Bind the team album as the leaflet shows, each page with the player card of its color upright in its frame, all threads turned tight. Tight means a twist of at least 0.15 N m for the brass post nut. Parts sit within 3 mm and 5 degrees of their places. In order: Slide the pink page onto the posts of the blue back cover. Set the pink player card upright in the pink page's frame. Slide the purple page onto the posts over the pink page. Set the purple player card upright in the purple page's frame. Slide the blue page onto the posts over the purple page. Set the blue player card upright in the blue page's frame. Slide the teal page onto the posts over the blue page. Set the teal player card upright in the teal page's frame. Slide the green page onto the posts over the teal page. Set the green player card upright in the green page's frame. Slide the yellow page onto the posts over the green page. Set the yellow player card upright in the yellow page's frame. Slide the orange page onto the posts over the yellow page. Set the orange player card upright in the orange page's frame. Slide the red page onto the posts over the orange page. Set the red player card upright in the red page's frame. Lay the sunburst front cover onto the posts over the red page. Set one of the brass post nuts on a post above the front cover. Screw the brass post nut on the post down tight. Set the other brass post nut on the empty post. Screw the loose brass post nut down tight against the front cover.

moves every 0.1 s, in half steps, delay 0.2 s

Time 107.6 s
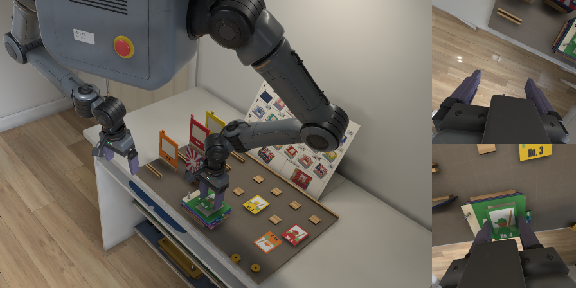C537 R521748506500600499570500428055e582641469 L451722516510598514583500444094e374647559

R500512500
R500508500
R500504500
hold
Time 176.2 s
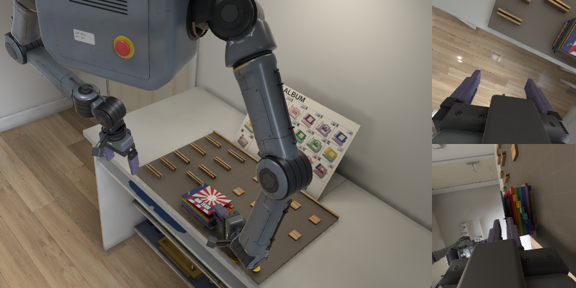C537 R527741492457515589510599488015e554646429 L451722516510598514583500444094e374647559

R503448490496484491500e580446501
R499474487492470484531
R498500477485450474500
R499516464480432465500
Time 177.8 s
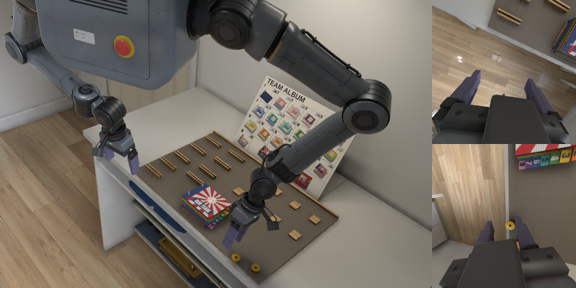C537 R538746462479597486546522586046e596618454 L451722516510598514583500444094e374647559

R512508487522454479500
R509504494514472486500
R505502496508486493500
hold
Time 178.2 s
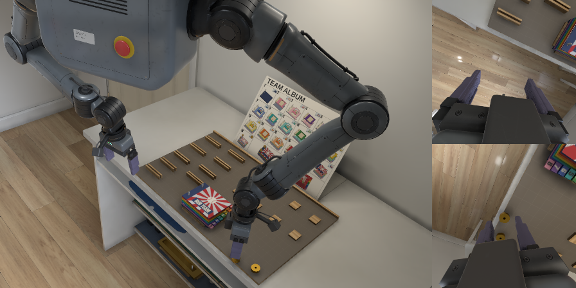C537 R541748459499600499513502599046e595620452 L451722516510598514583500444094e374647559

hold
hold
hold
R501510502
R501520502
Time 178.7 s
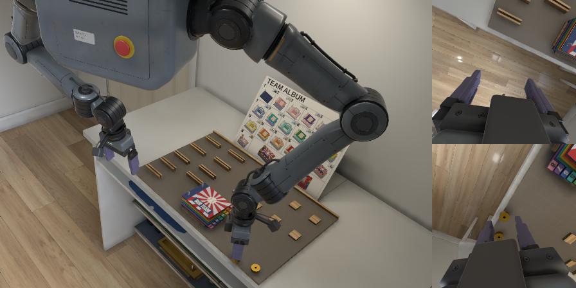C537 R541748459500600500512500599046e595620452 L451722516510598514583500444094e374647559

R500532500
R500542500500500500460
R500536500500500500460
R501524502498498501460
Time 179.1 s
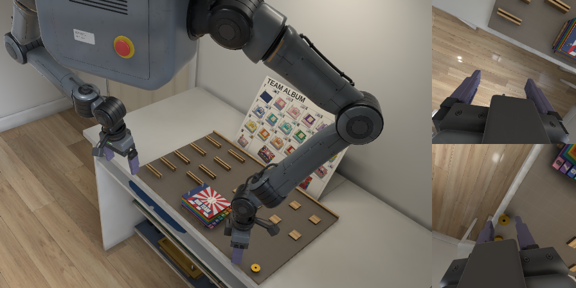C537 R541755459500600500512500599046e592625453 L451722516510598514583500444094e374647559

R502512499
hold
R500500500500502500470
hold
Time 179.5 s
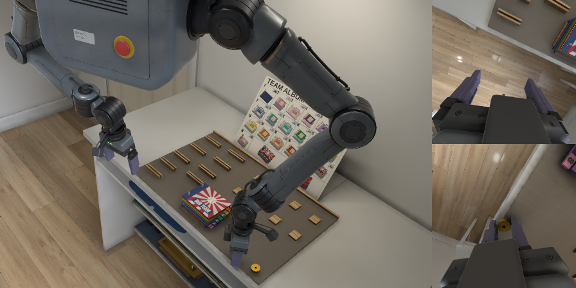C537 R541758459499600499511501599026e591627454 L451722516510598514583500444094e374647559

hold
hold
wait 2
R500484500
R500464500
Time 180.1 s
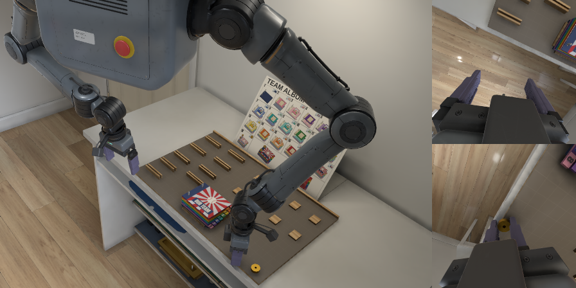C537 R541758459499600500512501599025e591627454 L451722516510598514583500444094e374647559

R502438499499498498500
R499420503502494499500
R493426514502478499500
R484446524500460500500
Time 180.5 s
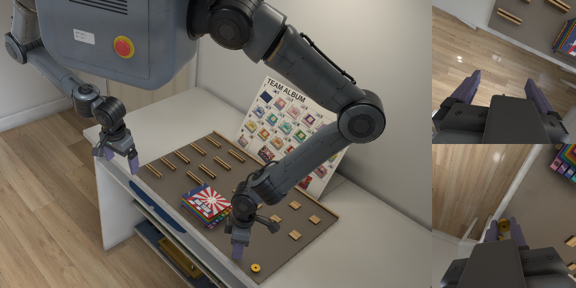C537 R541745460500600500509500600025e595618451 L451722516510598514583500444094e374647559

R472472539500436500500
R466490550500414500500e499522537
R461500558500402500500e496532551
R461500565500396500500e494534556
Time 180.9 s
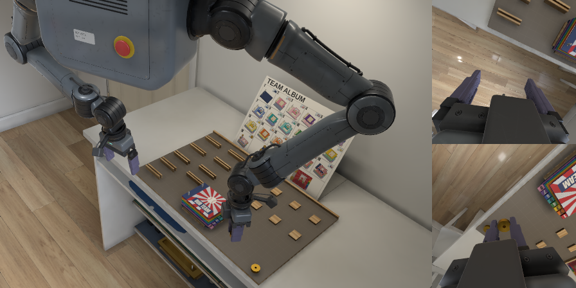C537 R536738467500600500463500593025e597617455 L451722516510598514583500444094e374647559

R458500562500396500500e492536561
R458500562500394500500e488536569
R458500562500394500500e483534576
R458500564498394501500e479532583
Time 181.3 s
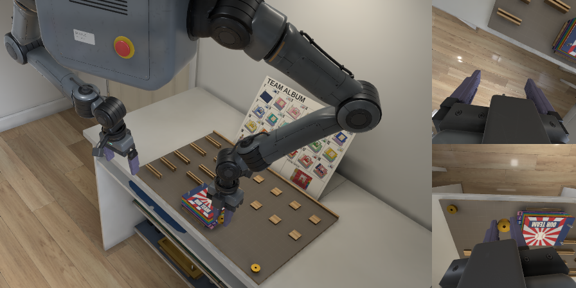C537 R527738481500600500407500538025e595625468 L451722516510598514583500444094e374647559

R460500563498394501500e473530590
R460500563500394500500e469524596
R458500562500396500500
R460500561500396500500
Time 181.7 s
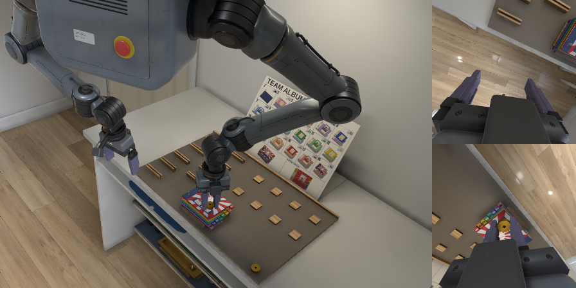C537 R518738496500600500409500458025e589631488 L451722516510598514583500444094e374647559

R461500558500400500500
R466500554500408500500
R472500543500426500500
R479502530500448500500
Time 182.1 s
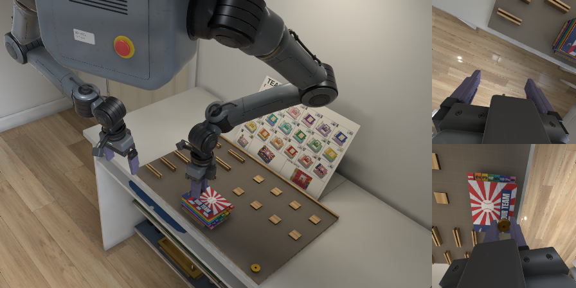C537 R509738509500600500464500407025e579633509 L451722516510598514583500444094e374647559

R489512515500472500500
R496518506500490500500
R499512503
R500504500
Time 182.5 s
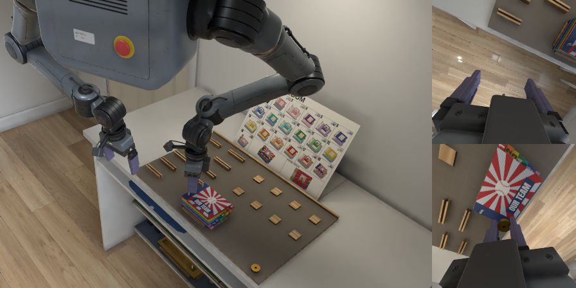C537 R506740513500600500489500401025e574633516 L451722516510598514583500444094e374647559

hold
hold
hold
R496502500
R492504501
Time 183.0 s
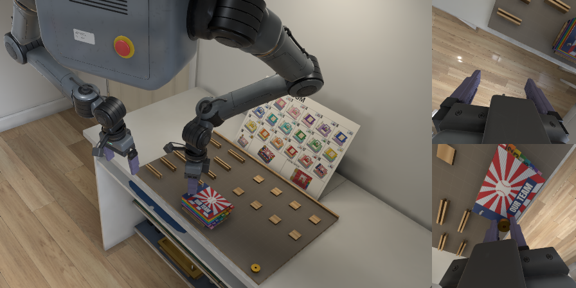C537 R506741513500600500489500401025e574633516 L451722516510598514583500444094e374647559

R488506503
R490506502
R491506499
R492506501
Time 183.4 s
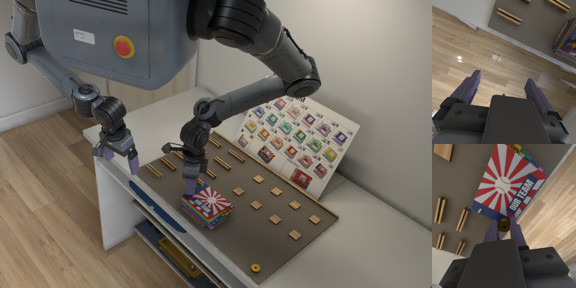C537 R504742513500600500489500401025e572634516 L451722516510598514583500444094e374647559

R494508502
R498510501
R500510500
R500510500
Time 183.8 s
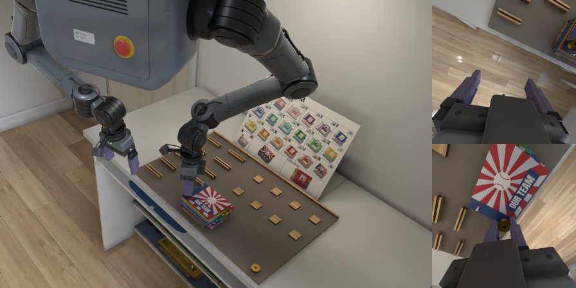C537 R503744514500600500489500401025e571636517 L451722516510598514583500444094e374647559

R500508500
hold
R500500500
hold
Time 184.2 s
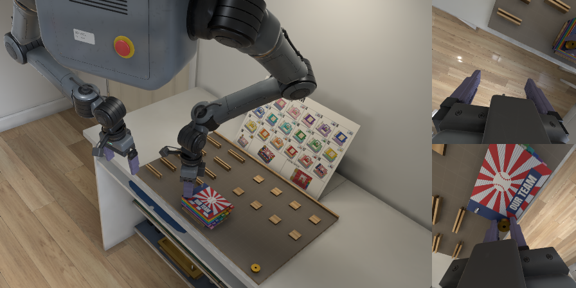C537 R503745514500600500489500401025e570636517 L451722516510598514583500444094e374647559

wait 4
R502500499500528500500
R502500499499558498500
R502500499499584498500
R502500499500602500500
R501500497500608500500
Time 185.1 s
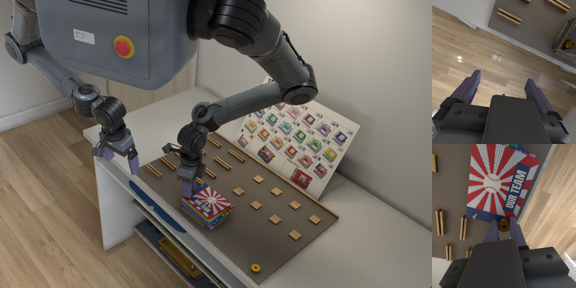C537 R503745514500600500451500413025e572639510 L451722516510598514583500444094e374647559

R501500497500608500500
R500500500500610500500
R500500500500610500500
R500500500500610500500
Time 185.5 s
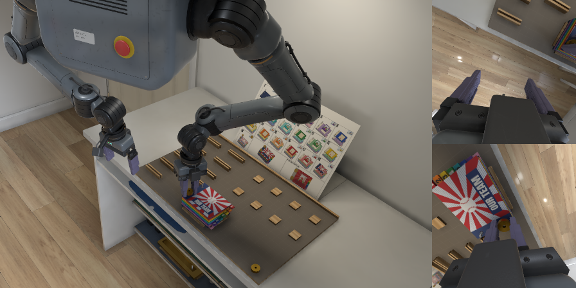C537 R503745513500600500403500478025e573645496 L451722516510598514583500444094e374647559

R500500500500610500500
R500500500500608500500
R500500500500608500500
R500500500500608500500
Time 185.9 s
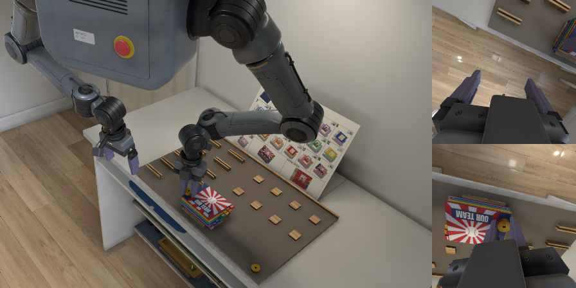C537 R503745514500600500418500558025e571650482 L451722516510598514583500444094e374647559

R500500500500610500500
R500500500500610500500
R500500500500608500500
R500500500500608500500
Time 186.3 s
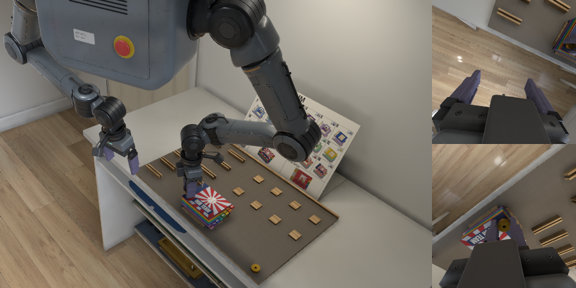C537 R503745513500600500488500599025e566653468 L451722516510598514583500444094e374647559

R500500500500610500500
R500500500500610500500
R499500498500608500500
R500500500500608500500
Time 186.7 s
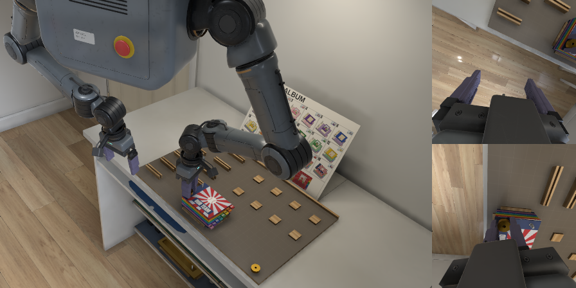C537 R503745513500600500567500575025e558655454 L451722516510598514583500444094e374647559

R500500500500608500500
R500500500500610500500
R500500500500610500500
R500500500500608500500
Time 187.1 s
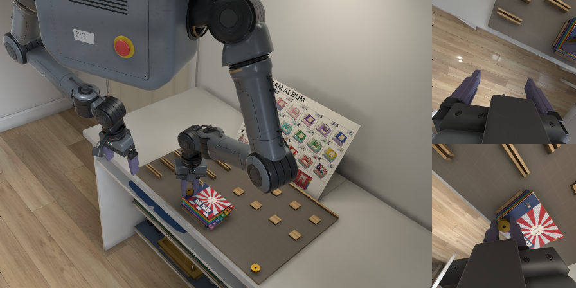C537 R503745514500600500600500500025e547656443 L451722516510598514583500444094e374647559

R500500500500608500500
R500500500500608500500
R500500500500608500500e448502484
R500500500500608500500
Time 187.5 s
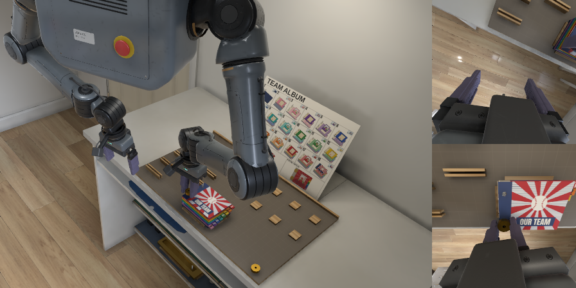C537 R503745513500600500567500426025e535656436 L451722516510598514583500444094e374647559

R500500500500608500511
R500500500500610500500
R500500500500604500500e431498499
R500500500500590500500
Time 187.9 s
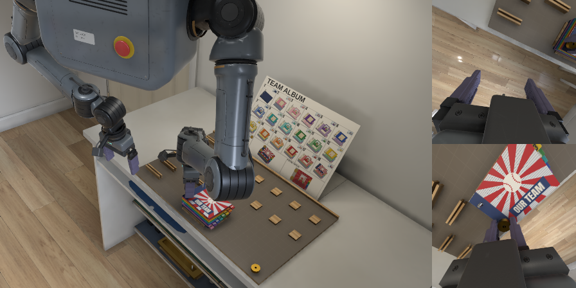C537 R503745514500600500489500401025e521656434 L451722516510598514583500444094e374647559

R498500501500564500500
R498500501500508500500
R501500502500454500500
R503500503500416500500
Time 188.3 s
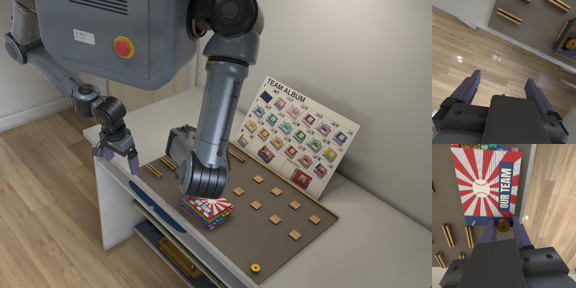C537 R503746513500600500448500414036e512655434 L451722516510598514583500444094e374647559

R499500503500396500500e581504503
R500498500500388500500
R502498499500386500500
R498500501499388503500
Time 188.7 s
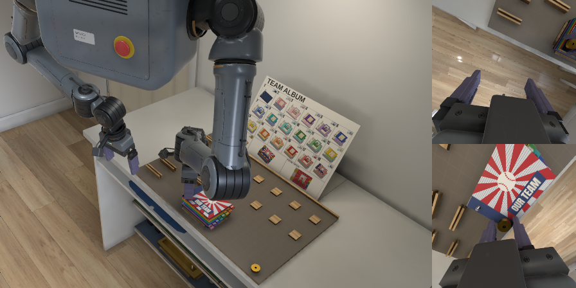C537 R504746513501600500519500402036e528656435 L451722516510598514583500444094e374647559

R498500501499388503500
R498500501501388502500
R500500500500390500500
R500500500498390501500e550500534
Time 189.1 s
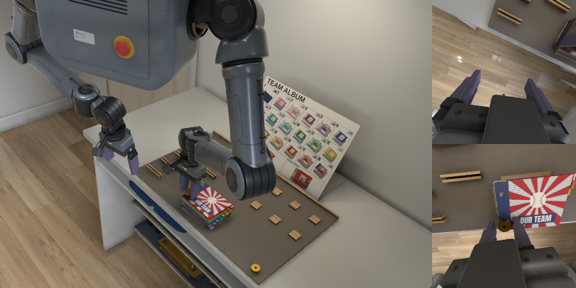C537 R503745513500600500588500452036e541656438 L451722516510598514583500444094e374647559

R498500501498388501500
R498500501499388503500
R498500501499390503500
R500500500500390500500
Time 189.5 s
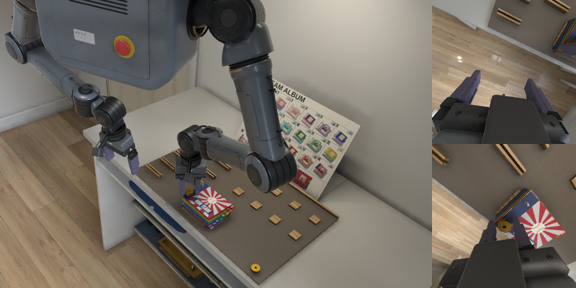C537 R503745514500600500594500535036e552656447 L451722516510598514583500444094e374647559

R500500500500390500500
R500500500498390501500
R500500500498388501500
R500500500500388500500
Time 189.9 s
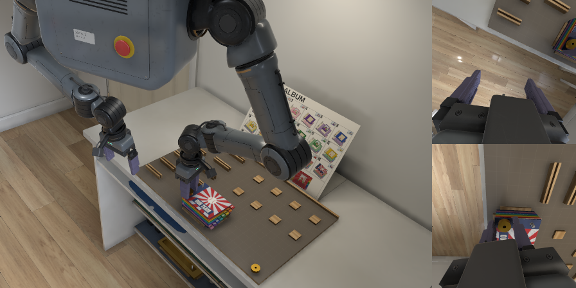C537 R503745513500600500535500594036e561655460 L451722516510598514583500444094e374647559

R500500500500390500500
R500502500498390501500
R498500501498388501500
R498500501498388501500
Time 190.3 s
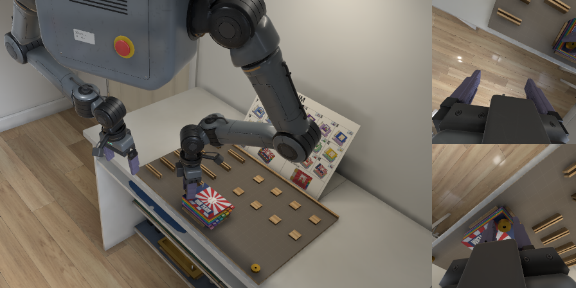C537 R503746513501600500452500587036e569652474 L451722516510598514583500444094e374647559

R499500498498390501500
R500500500500390500500
R500500500501388502500
R498500501499388503500
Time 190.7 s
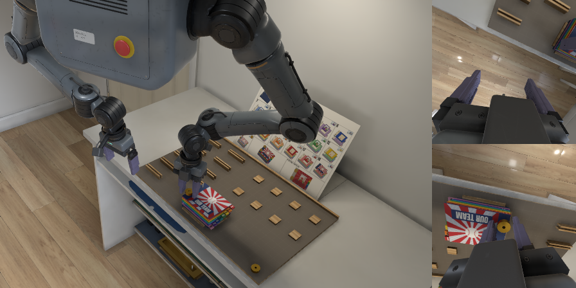C537 R503746513501600500402501521036e573647489 L451722516510598514583500444094e374647559

R498498501498388501500
R500500500500388500500
R500500500500388500500
R500500500500388500500
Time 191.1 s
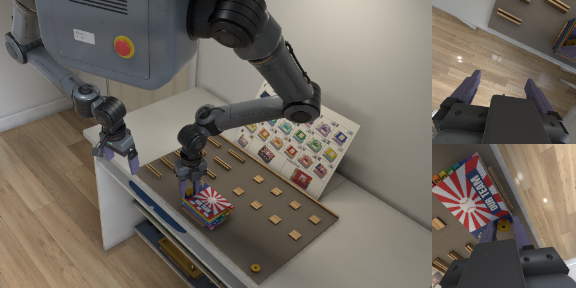C537 R503746513500600500421500439036e573642503 L451722516510598514583500444094e374647559

R498500501498392501464
R500500500498408501500
R500500500500428500500
R499498498500460500500
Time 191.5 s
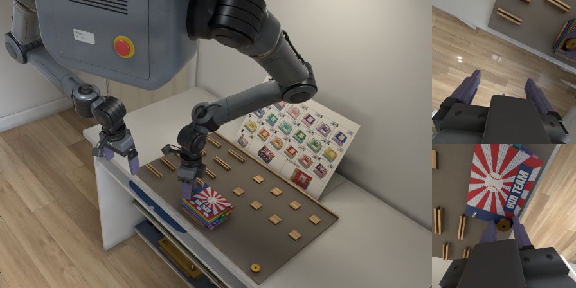C537 R503746514500600500488500401036e570636517 L451722516510598514583500444094e374647559

hold
R500500500
hold
hold
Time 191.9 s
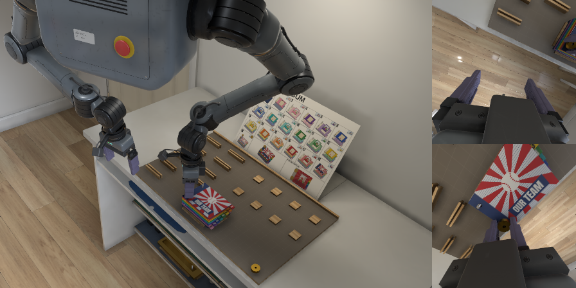C537 R503746513500600500506500400025e569635520 L451722516510598514583500444094e374647559

hold
R500500500500528500500
R500500500500560500500
R500500500500586500500
R500500500500604500500
R500500500500612500500
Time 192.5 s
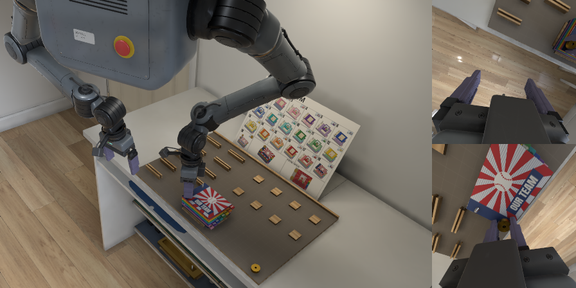C537 R503746513500600500476500403025e571638513 L451722516510598514583500444094e374647559

R499500498500612500500
R499500498500612500500
R499500498500612500500
R500500500500612500500
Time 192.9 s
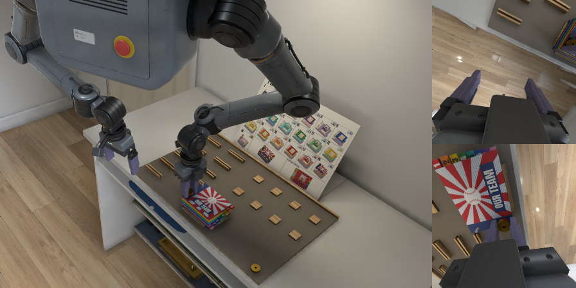C537 R503746514500600500411500454025e573644498 L451722516510598514583500444094e374647559

R500500500500612500500
R500500500500612500500
R499500498500612500500
R499500498500612500500
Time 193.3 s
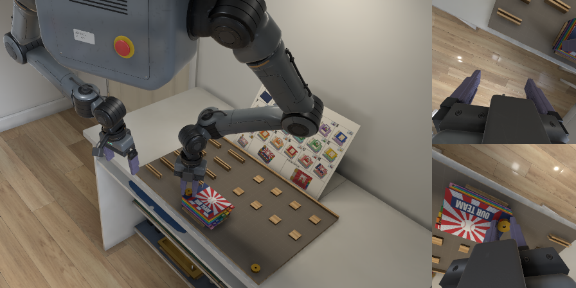C537 R503746514500600500407500538025e572649484 L451722516510598514583500444094e374647559

R497500499500612500500
R498500501500612500500
R498500501500612500500
R498500501500612500500
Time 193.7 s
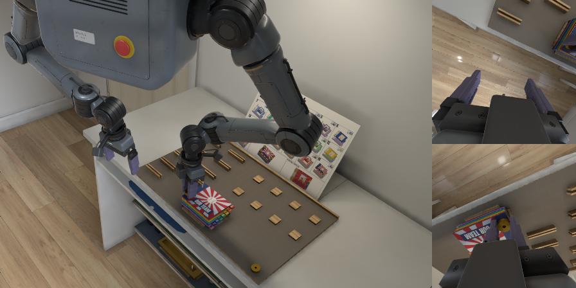C537 R503746513500600500469500595025e567653469 L451722516510598514583500444094e374647559

R498500501500612500500
R498500501500612500500
R498500501500610500500
R498500501500610500500
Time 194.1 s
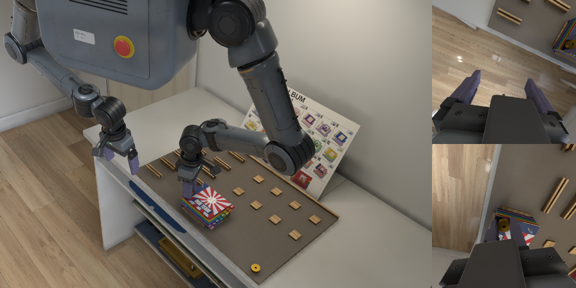C537 R503746513500600500552500586025e559655455 L451722516510598514583500444094e374647559

R498500501500612500500
R499500503500612500500
R501500502500612500500
R501500502500612500500e453502469
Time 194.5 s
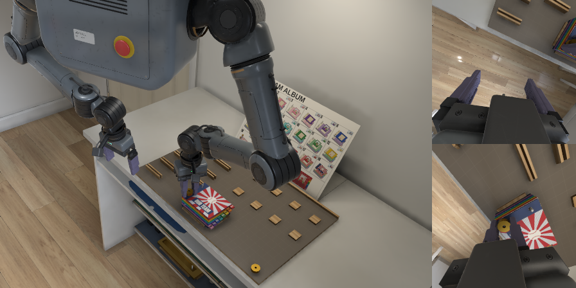C537 R503746513500600500599500517025e548656443 L451722516510598514583500444094e374647559

R500500500500612500500
R500500500500612500500
R500500500500610500500
R500500500500610500500
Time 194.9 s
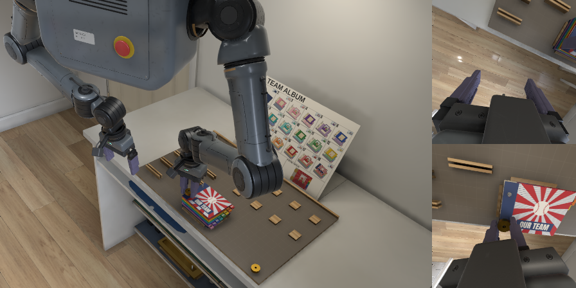C537 R503746513500600500576500435025e537656437 L451722516510598514583500444094e374647559

R500500500500610500510
R500500500500610500500
R502500499500608500500e429496496
R502500499500594500500
